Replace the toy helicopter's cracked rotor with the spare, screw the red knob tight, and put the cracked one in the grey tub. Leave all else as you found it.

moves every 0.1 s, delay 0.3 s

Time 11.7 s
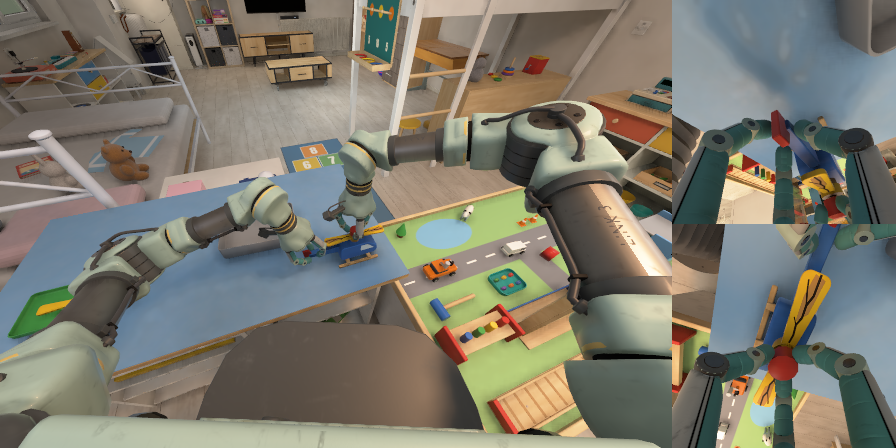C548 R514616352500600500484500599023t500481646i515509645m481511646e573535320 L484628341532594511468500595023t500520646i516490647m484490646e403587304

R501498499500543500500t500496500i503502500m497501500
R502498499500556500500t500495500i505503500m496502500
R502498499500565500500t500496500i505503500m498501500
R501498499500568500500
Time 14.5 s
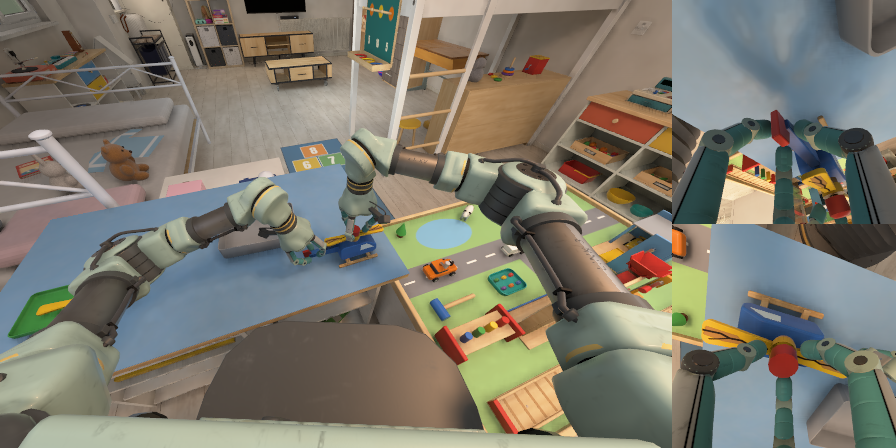C548 R514616353500600500401500488039t500472646i524514646m476514646e577557320 L484628341532594511467500595023t500520646i517490647m484490646e403587305

Ri497498500m504498500
Rt500504500i497498500m504498500
Rt500504500i497498500m504498500
Ri497498500m504498500
Rt500504501i497498501m500499500
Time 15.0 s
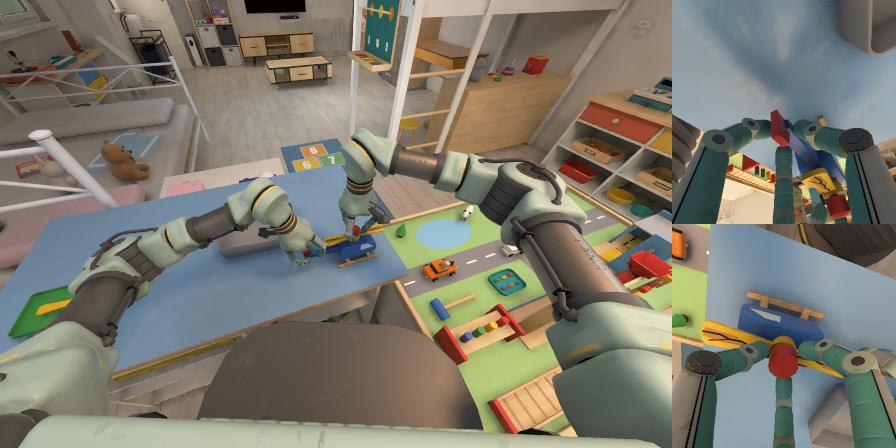C548 R514616353500600500401500488034t500475646i521512646m479512646e577557320 L484628341532594511467500595023t500520646i517490647m484490646e403587305

Ri497498501m499500500
Rt500499500i496498500
Ri495497500
Rt500504499i497498499m504498499
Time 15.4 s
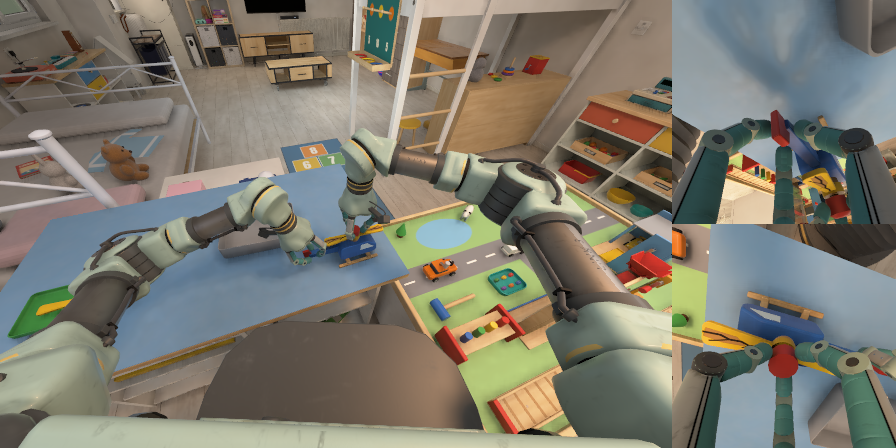C548 R514616353500600500401500488028t500479647i518510647m480511647e577557320 L484628341532594511467500595023t500520646i517490647m484490646e403587305

Rt500508498i493496496m508496497
Rt500508497i492496495m509495496
R501498500500496500500t500508497i491495495m510495496
R500498499500476500500
R500498499500453500500
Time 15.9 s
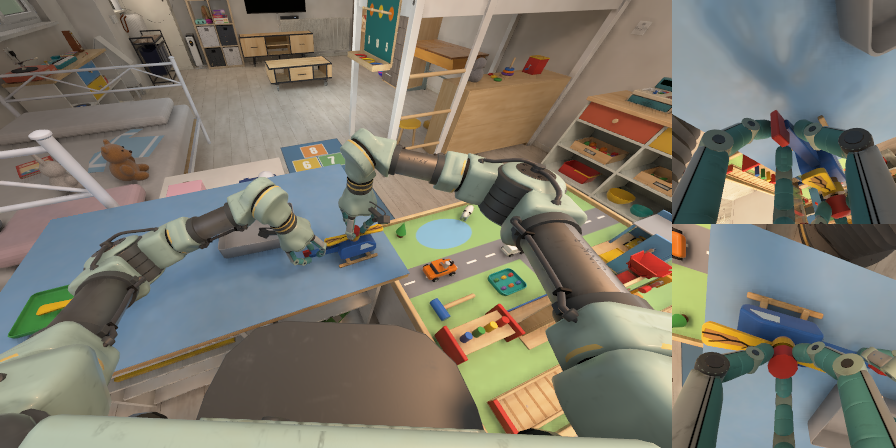C548 R514616353500600500401500488024t500480646i516509647m481511647e577557320 L484628341532594511467500595023t500520646i517490647m484490646e403587305

R500498499500436500500
R500498499500430500500
R500498498500428500500t500508497i490494495m510494495
R500498498500427500500t500509496i489494494m512494494
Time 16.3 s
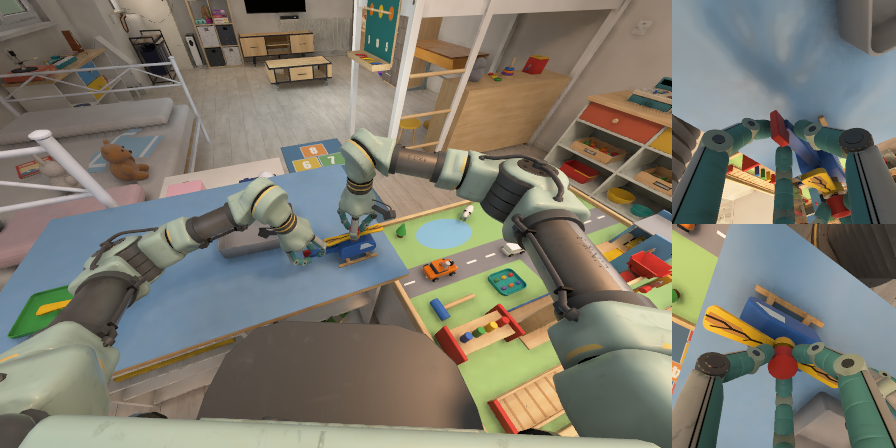C548 R514616353500600500410500456024t500480646i515509646m481511647e577555320 L484628341532594511467500595023t500520646i517490647m484490646e403587304

R500498498500427500500t500510496i488493494m513493494
R500497498500427500500e496489501
R500497499500427501500i488494494
R500498499500427501500
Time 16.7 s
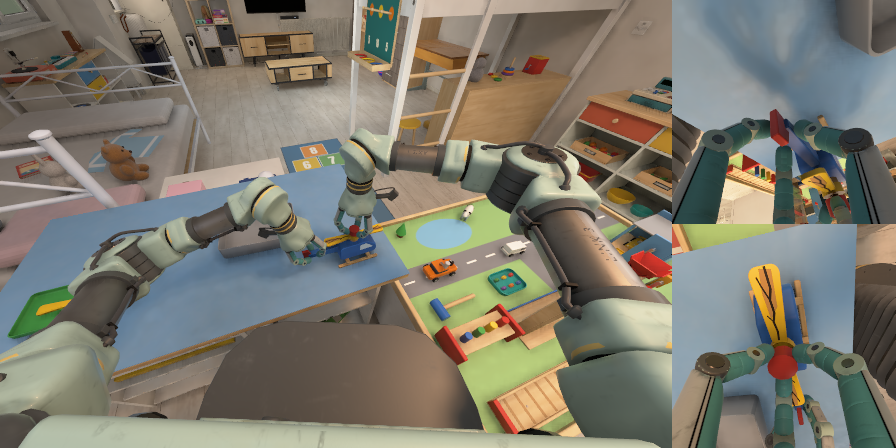C548 R514616353500600500474500404023t500481646i516509646m481511646e576549320 L484628341532594511467500595023t500520646i517490647m484490646e403587305

R501498499500427500500
R501498499500427500500
R501498498500428500500
R501498499500428500500
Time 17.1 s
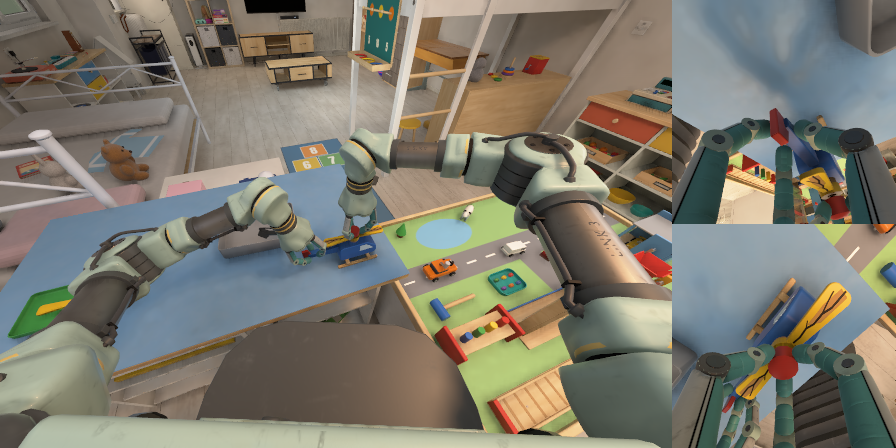C548 R514616353500600500556500417023t500481646i515509646m481511646e576545320 L484628341532594511467500595023t500520646i517490647m484490646e403587304

R501498498500427500500
R501498499500427500500
R501498499500427500500
R501498499500427500500
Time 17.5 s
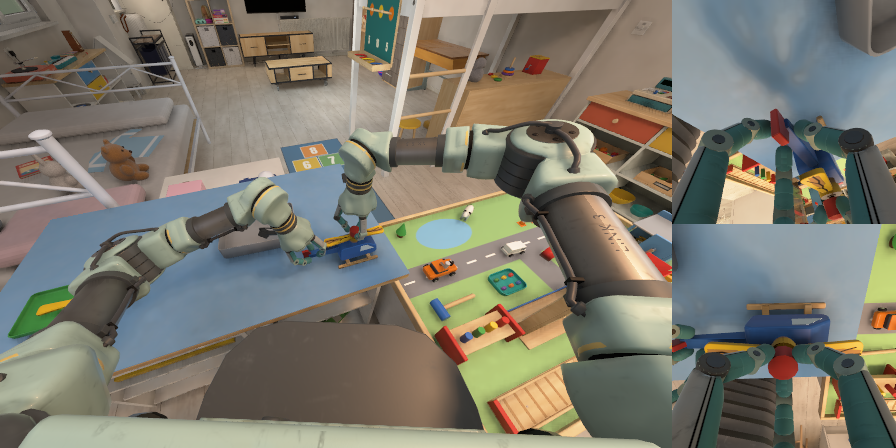C548 R514616353500600500599500489023t500481646i515509646m481511646e575541320 L484628341532594511468500595023t500520646i517490647m484490646e403587304

R501498499500427500500
R501498499500427500500
R501498499500427500500
R500498499500431500500
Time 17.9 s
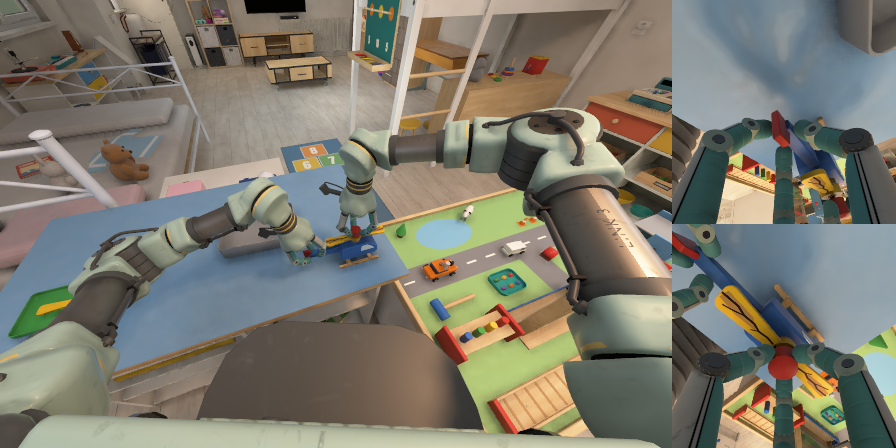C548 R514616353500600500573500569023t500481646i515509646m481511646e574537320 L484628341532594511468500595023t500520646i517490647m484490646e403587305

R500498499500451500500
R500498499500474500500
Rt500508496i490495495m511495495
Rt500507497i492496497m509496496
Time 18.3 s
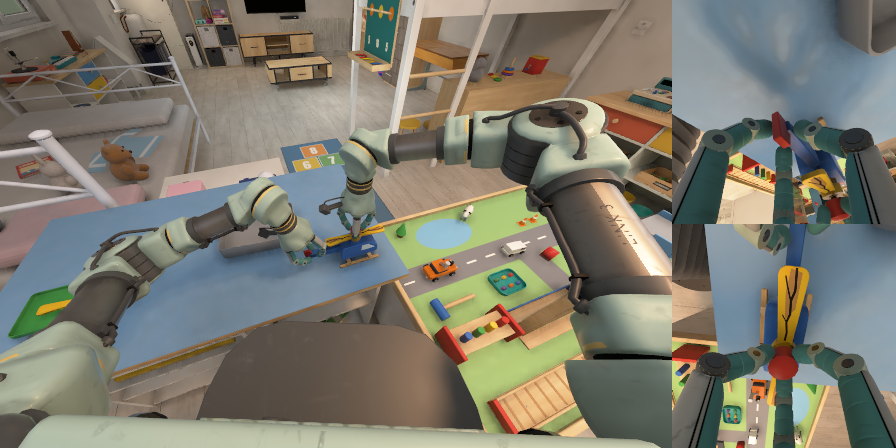C548 R514616353500600500498500600023t500481646i515509646m481511646e573534320 L484628341532594511468500595023t500520646i517490647m484490646e403587305

Rm510496496
hold
R501499498500501500500t500503499i496498498m505497498
R501499499500503500500t500499500i499500500m500499500
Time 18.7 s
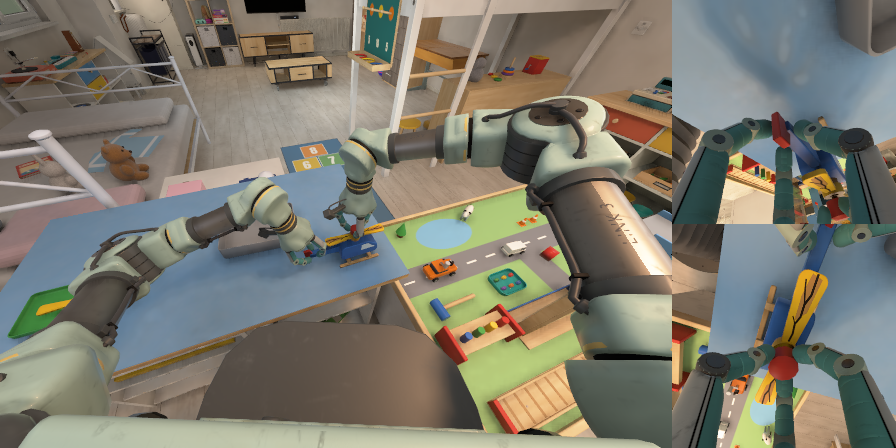C548 R514615353500600500484500599024t500481646i515510646m481512646e572534320 L484628341532594511468500595023t500520646i517490647m484490646e403587304

R501499499500510500500t500499500i501501500m499500500
R501499499500520500500t500497500i502501500m498501500
R501499499500535500500t500497500i503502500m497502500
R501498499500550500500t500494500i507504500m494503500e502510501
R501498499500561500500t500495500m496502500
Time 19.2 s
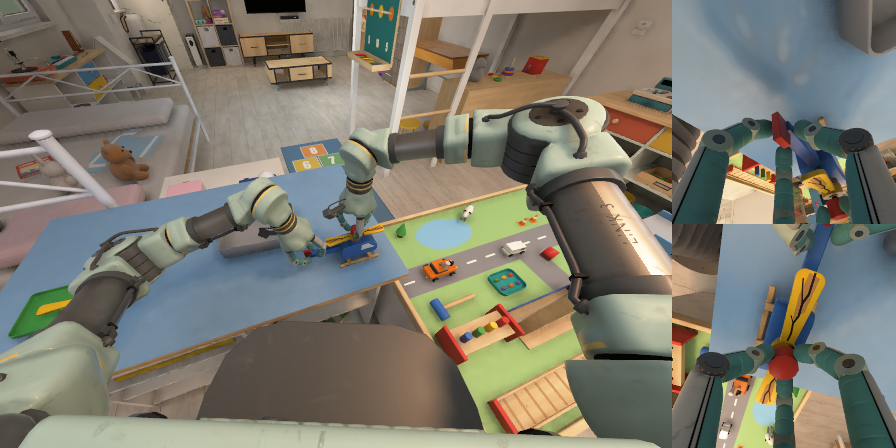C548 R514615353500600500488500599026t500480646i517510647m480512647e573534320 L484628341532594511468500595023t500520646i517490647m484490646e403587305

R501498499500566500500t500496500m499500500
R501498499500568500500
R501499499500569500500i501500500
R501499499500569500500
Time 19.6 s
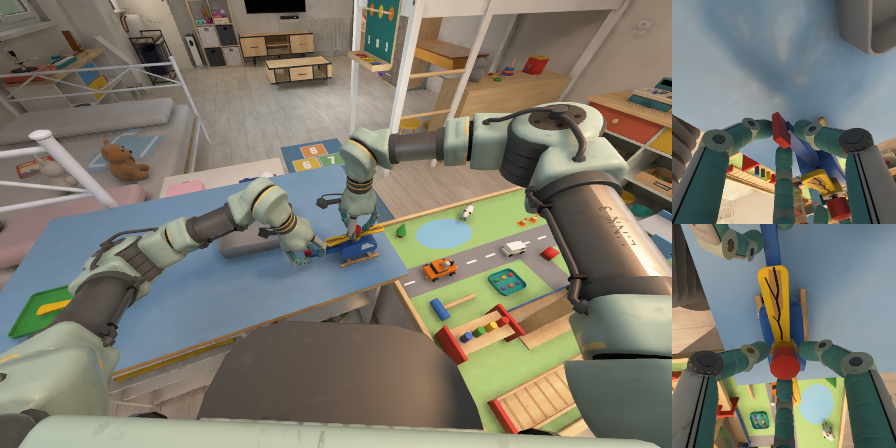C548 R514615353500600500539500592038t500474646i522513647m475515647e573536320 L484628341532594511468500595023t500520646i517490647m484490646e403587305

R502498500501569500500
R501498500501569500500
R501498499500569500500
R501499499500569500500
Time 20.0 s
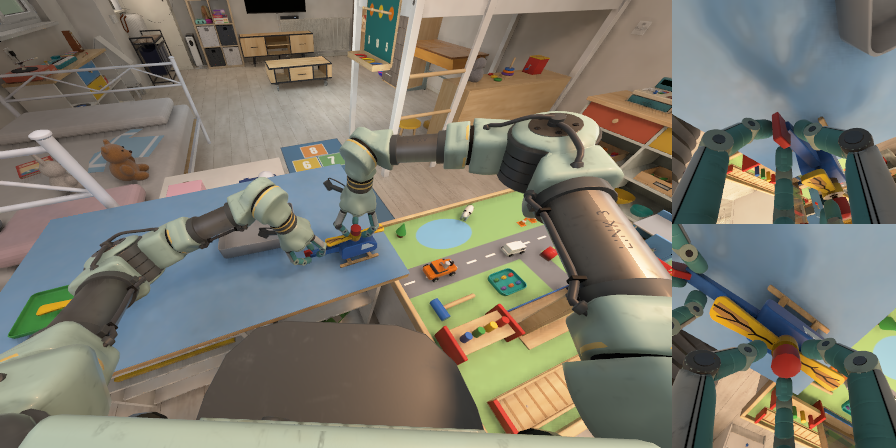C548 R514615353500600499593500536040t500472646i524514647m476514647e574538320 L484628341532594511468500595023t500520646i517490647m484490646e403587305

R501499499500569500500
R501499498500568500500
R500499498500568500500
R500498498500569500500e500516501
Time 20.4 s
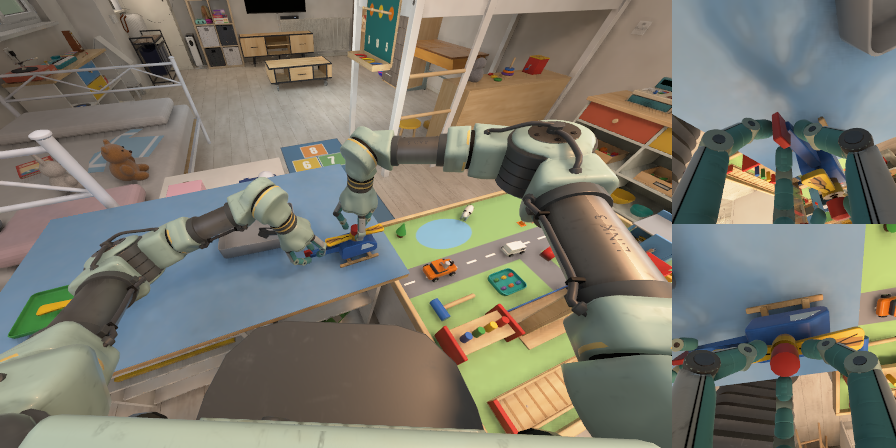C548 R514615353500600500590500456040t500472646i524514647m476514647e575541320 L484628341532594511468500595023t500520646i517490647m484490646e403587305

R500499499500569500500
R501499499500569500500
R501499499500569500500 Lt500501500i501500499m499499500
R501499499500569500500 Lt500499500i500500499m500500501
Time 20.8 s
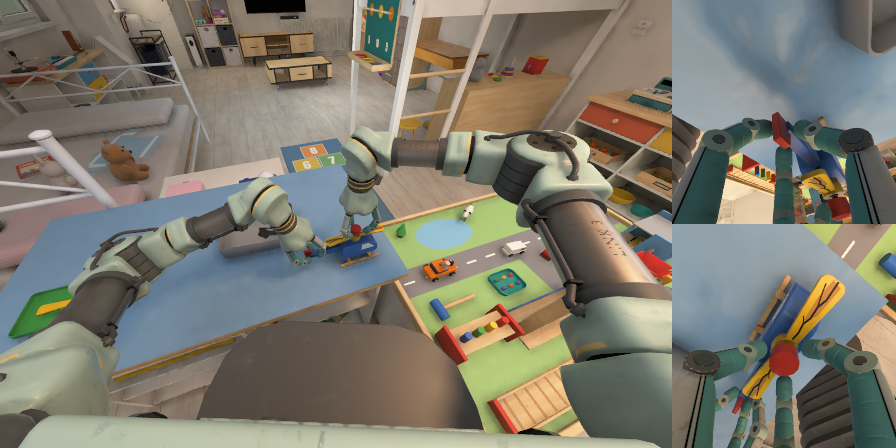C548 R514615353500600500530500405040t500472646i524514647m476514647e576545320 L484628341532594511468500595023t500520646i517490647m484490646e403587305

R500499499500569500500 Lt500501500i501499500m499500500
R500499499500568500500 Lm499500500
R500499499500568500500
R501498499500557500500
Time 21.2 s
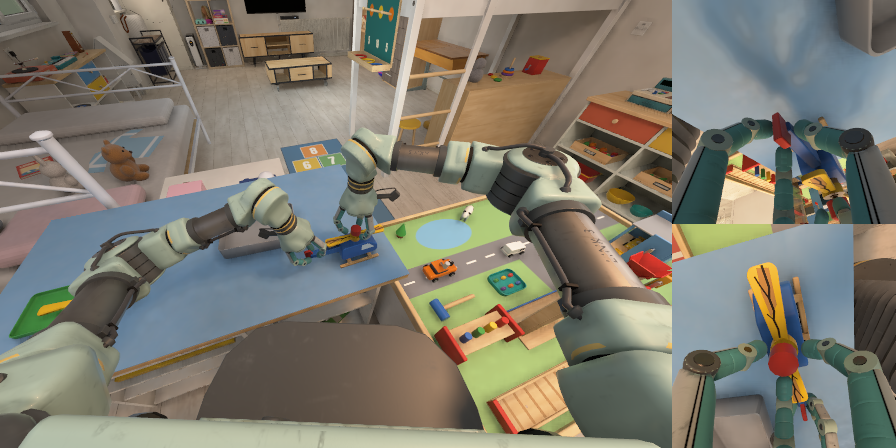C548 R513620353500600500450500414040t500472646i524514647m476514647e575555320 L482633341532594511468500595023t500520646i517490646m483490646e401592305

R501499498500535500500 Li501500500
Lm499499500
R500499499500504500500
hold
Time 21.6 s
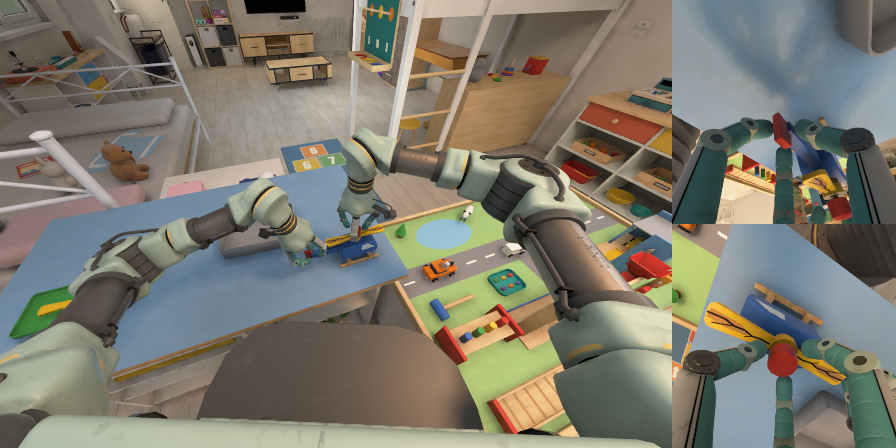C548 R513620353500600500403500474040t500472646i524514647m476514647e575560320 L482633341532594511468500595025t500521646i517490646m482490646e401592305

hold
Rt500504500i496497500m504497500
Rt500505500i495497500m505497500
R501499499t500505500i495497500m505497500
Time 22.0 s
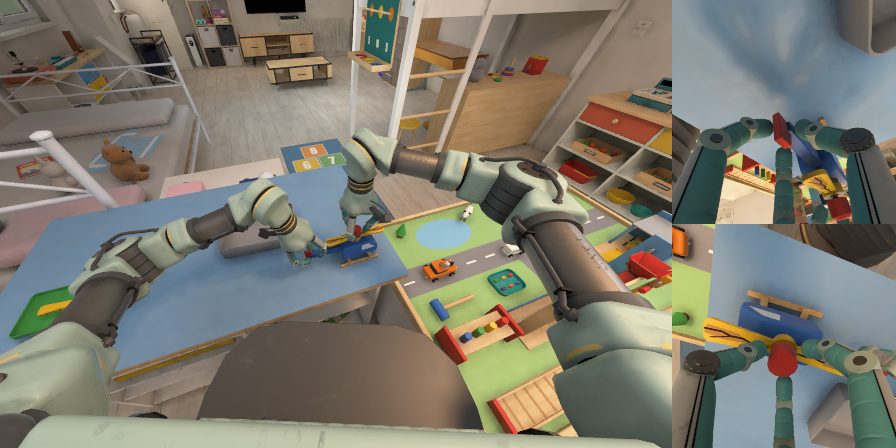C548 R513620353500600500401500488040t500472646i524514647m476514647e575561320 L482633341532594511468500595026t500521646i518490646m482489646e401592305

Rt500505500i495497499m505497499
Rt500499500i495497500m505497500
Rt500499500i495497500m505497500
Rt500504498i496498498m503498498
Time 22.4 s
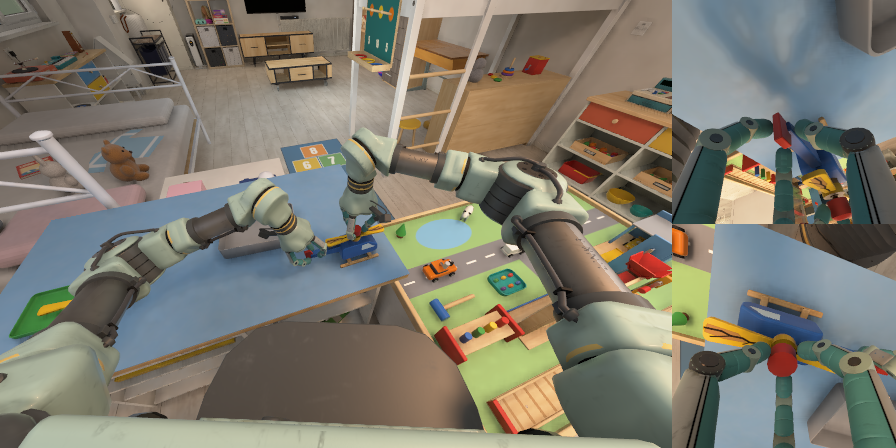C548 R513620353500600500401500487031t500477647i520512647m480512647e575561320 L482633341532594511468500595026t500521646i518490646m481489646e401592305

Rt500509497i492496495m508496495
Rt500512496i487493493m512493493
R501498499t500510496
R501498499500496500500m512493494
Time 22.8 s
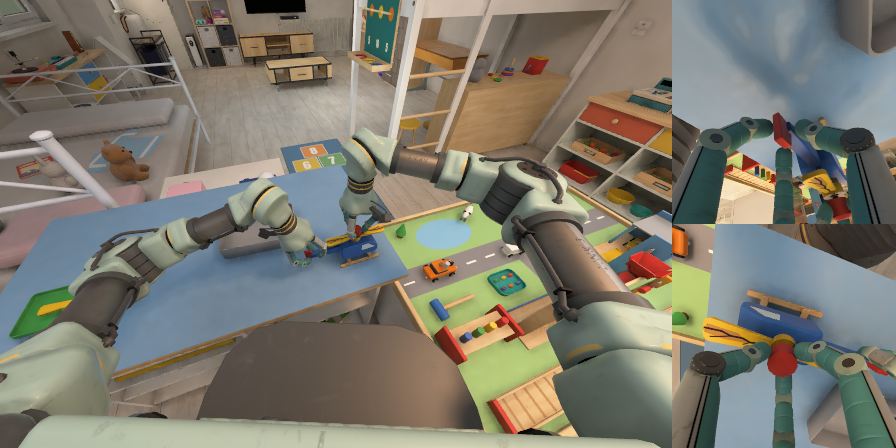C548 R513620353500600500401500487026t500477647i518510648m482510647e575561320 L482633341533594511468500595026t500521646i518490646m481489646e401592305

R501498499500476500500
R501497499501453500500
R500497499501437500500
R500497498500430500500
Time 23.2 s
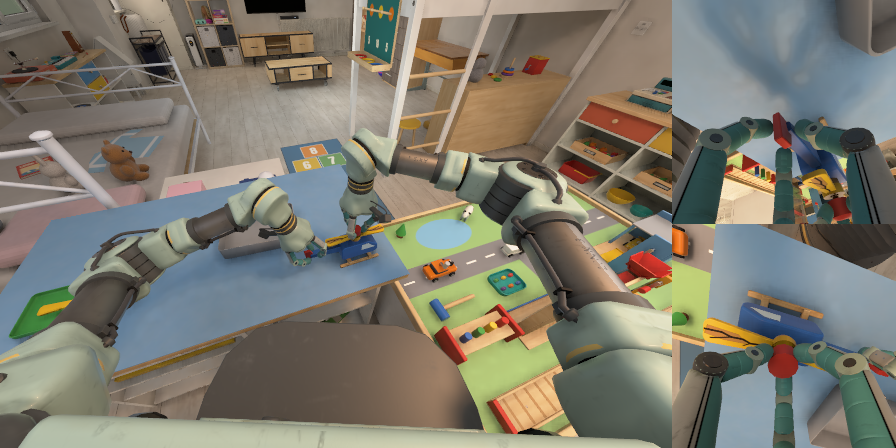C548 R513620353500600500401500486024t500480646i517510646m483510646e575561320 L482633341532594511468500595026t500521646i518490646m481489646e401592305

R500498498500428500500
R501498499500427500500
R501498499500427500500e497491501
R500498499500428500500i489494494m513495494
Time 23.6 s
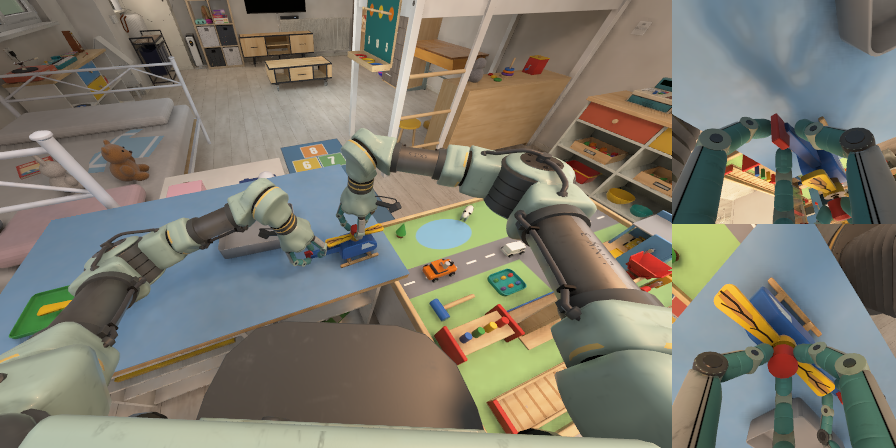C548 R513620353500600500428500430024t500479646i516510646m483510646e575556320 L482633341532594511468500595026t500521646i518490646m481489646e401592305

R500498498500428500500
R500498498500427501500
R500498498500427501500
R501498498500427500500
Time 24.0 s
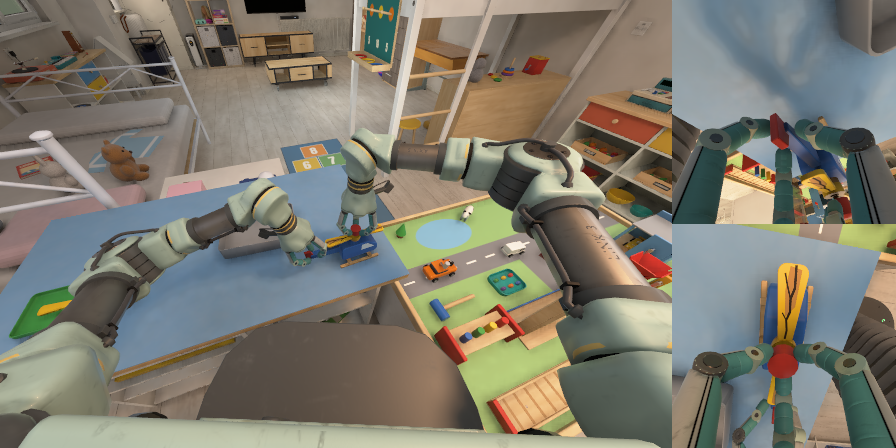C548 R513620353500600500506500400024t500479646i516510646m483510646e574552320 L482633341533594511468500595026t500521646i518490646m481489646e401592305

R501498499500428500500
R501498499500428500500
R501498499500428500500
R501498499500427500500
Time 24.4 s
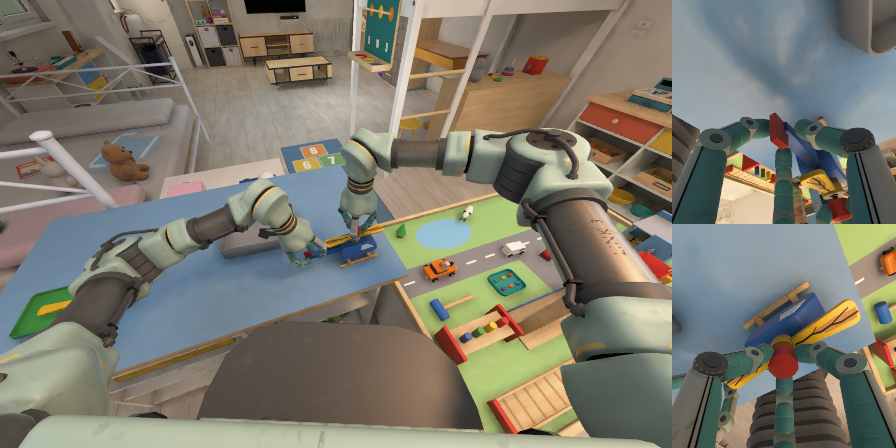C548 R513620353500600500586500449024t500480646i517510646m483510646e573546320 L482633341532594511468500595026t500521646i518490646m482489646e401592305

R501498499500427500500
R501498499500427500500
R501498499500427500500
R501498498500427500500
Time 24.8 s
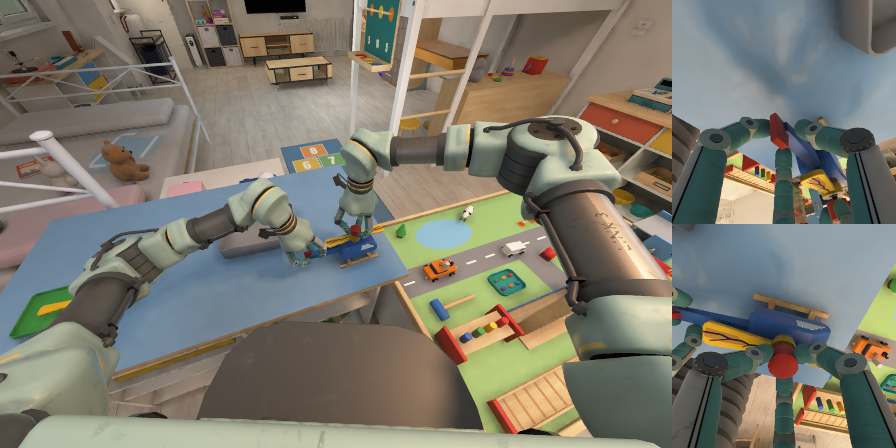C548 R513620353500600500595500532024t500480646i517510646m483510646e572543320 L482633341533594511468500595026t500521646i518490646m481489646e401592305

R501498498500427500500
R500498499500432500500
R500498499500452500500
R501498499500474500500i488495495
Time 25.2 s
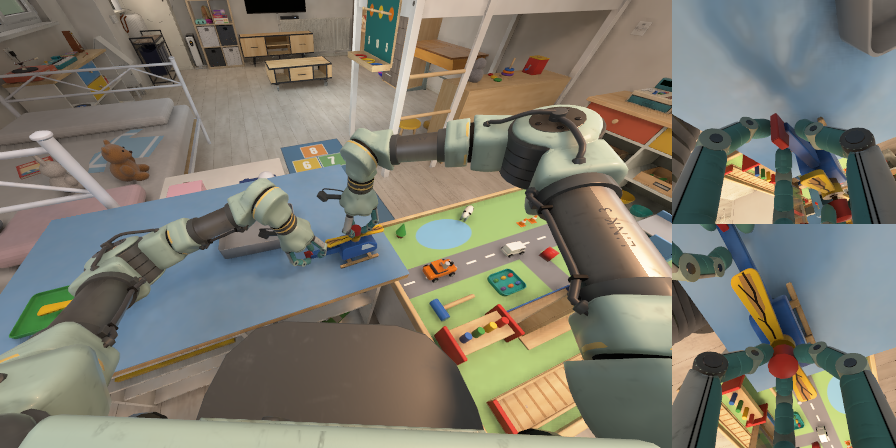C548 R513620353500600500547500588024t500480646i517510646m483510646e572540320 L482633341533594511468500595026t500521646i518490646m481489646e401592305

hold
hold
hold
hold
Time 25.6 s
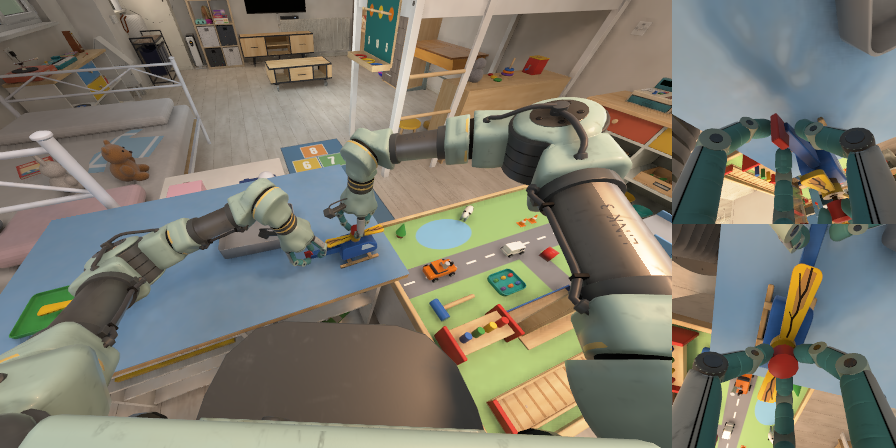C548 R513620353500600500487500599024t500480646i517510646m483510646e571538320 L482633341532594511468500595026t500521646i518490646m481489646e401592305

R500499499500502500500t500505498i494497497m507497497
R500499499500506500500t500499500i499500500m501500500
R500498499500515500500t500498500i501501500m499501500
R501499499500527500500t500497500i502501500m498501500
R501499499500543500500t500497500i503502500m497501500
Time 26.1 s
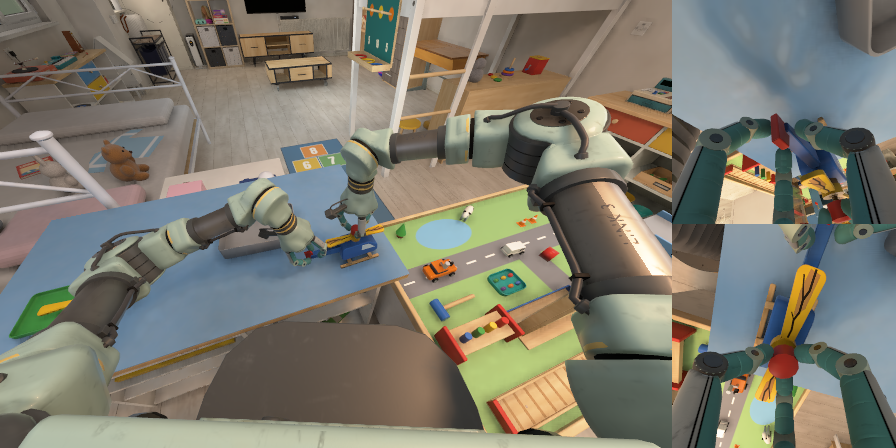C548 R513620353500600500485500599024t500480646i517510646m483510646e571538320 L482633341533594511468500595026t500521646i518490646m481489646e401592305

R501499498500556500500t500495500i505503500m495502500e501510501
R500498498500564500500t500497500
R501498498500567500500t500498500i503502500m497502500
R501497499500568500500i502501500m498501500
